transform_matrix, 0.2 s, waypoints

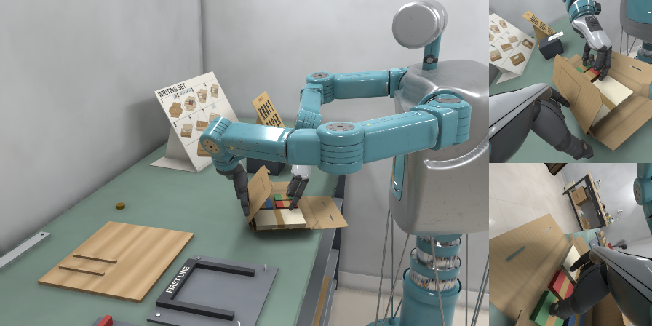R 439 150 29, 34 6 -94, -19 98 0, 49, tips 17 3 125, 15 90 125, 6 44 74. L 538 285 62, -28 17 -94, -17 96 23, 58, tips 15 3 124, 15 -96 126, 6 -44 74. Base. Camera 336 1349 583, 18 -92 -35, -98 -19 -1
right matrix: -0.922 -0.185 0.340 0.439 -0.176 0.983 0.059 0.150 -0.345 -0.005 -0.939 0.029; gripper: 0.049; thumb: 0.017 0.003 0.125; index: 0.015 0.090 0.125; middle: 0.006 0.044 0.074
left matrix: -0.945 -0.170 -0.277 0.538 -0.224 0.959 0.174 0.285 0.236 0.227 -0.945 0.062; gripper: 0.058; thumb: 0.015 0.003 0.124; index: 0.015 -0.096 0.126; middle: 0.006 -0.044 0.074
base: 0.000 0.000 0.000

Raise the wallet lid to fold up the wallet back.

right matrix: -0.924 -0.185 0.336 0.440 -0.174 0.983 0.064 0.148 -0.342 0.001 -0.940 0.023; thumb: 0.019 0.003 0.124; index: 0.015 0.091 0.125
left matrix: -0.945 -0.164 -0.283 0.550 -0.220 0.958 0.181 0.271 0.241 0.234 -0.942 0.053; gripper: 0.056; index: 0.017 -0.095 0.126
